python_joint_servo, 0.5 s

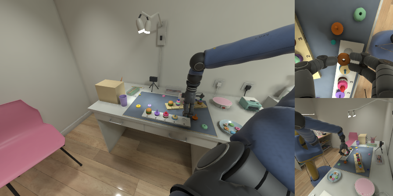R joints 20 123 -27 133 -66 20 -7, 395 -610 80, 0 0 -100, -65 76 0, 27, tips 0 -27 159, 15 22 160, -15 23 160. Torso joints 445. Base. Head -37 31. Camera 123 -62 534, 68 -52 -52, -60 -80 0
arm.servo_j([0.341, 2.155, -0.463, 2.320, -1.144, 0.346, -0.120])
arm.gripper.move(0.027)
arm.move_thumb(0.000, -0.027, 0.159)
arm.move_index(0.015, 0.022, 0.160)
arm.move_middle(-0.015, 0.023, 0.160)
torso.move(0.445)
base.move(0.000, 0.000, 0.000)
head.move(-0.650, 0.540)

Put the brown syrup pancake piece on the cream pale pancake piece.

arm.servo_j([0.145, 2.093, -0.226, 2.327, -1.162, 0.329, 0.121])
arm.gripper.move(0.012)
arm.move_thumb(0.000, -0.025, 0.158)
arm.move_index(0.015, 0.020, 0.159)
arm.move_middle(-0.015, 0.021, 0.159)
head.move(-0.647, 0.542)
